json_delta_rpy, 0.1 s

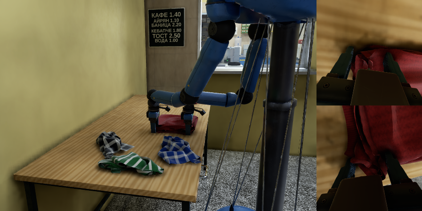R 393 -15 818, 8 -13 -99, 45 -88 15, 66. L 584 84 818, 6 -11 -99, 46 -88 13, 66. Base. Camera -447 1238 1359, 63 -73 -25, -76 -65 -2

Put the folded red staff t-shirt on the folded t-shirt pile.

{"right": {"position": {"x": 0.6, "y": -1.8, "z": -1.0}, "rotation": {"roll": -1.0, "pitch": -0.5, "yaw": 0.0}, "grip": 0.59}, "left": {"position": {"x": 1.4, "y": -1.9, "z": 0.1}, "rotation": {"roll": -0.7, "pitch": -0.2, "yaw": -0.5}, "grip": 0.58}}
